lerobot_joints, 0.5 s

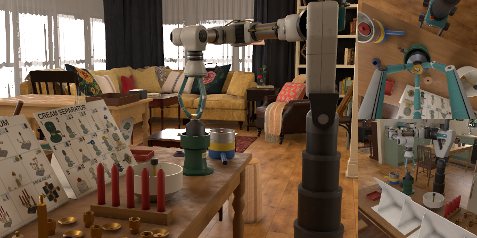R joints 88 42 -91 107 -93 88 168, 451 -101 215, 0 0 -100, 22 98 0, 24, tips 0 -18 198, 16 9 199, -17 9 198. Torso joints 411. Base. Camera 63 1535 457, 26 -95 -15, -96 -26 -1
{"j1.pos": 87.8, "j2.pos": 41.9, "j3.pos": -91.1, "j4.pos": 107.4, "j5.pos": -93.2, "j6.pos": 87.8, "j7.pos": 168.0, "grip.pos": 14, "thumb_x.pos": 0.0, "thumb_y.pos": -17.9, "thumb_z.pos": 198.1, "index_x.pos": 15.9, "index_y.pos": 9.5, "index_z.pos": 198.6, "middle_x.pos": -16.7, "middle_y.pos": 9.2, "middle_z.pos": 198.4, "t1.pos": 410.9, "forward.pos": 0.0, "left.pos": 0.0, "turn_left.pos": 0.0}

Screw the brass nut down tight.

{"j1.pos": 88.0, "j2.pos": 42.0, "j3.pos": -91.1, "j4.pos": 107.3, "j5.pos": -93.0, "j6.pos": 87.9, "j7.pos": 155.5, "grip.pos": 17, "thumb_x.pos": 0.0, "thumb_y.pos": -21.2, "thumb_z.pos": 198.3, "index_x.pos": 17.3, "index_y.pos": 10.6, "index_z.pos": 198.9, "middle_x.pos": -17.9, "middle_y.pos": 10.4, "middle_z.pos": 198.6, "t1.pos": 410.9, "forward.pos": 0.0, "left.pos": 0.0, "turn_left.pos": 0.0}
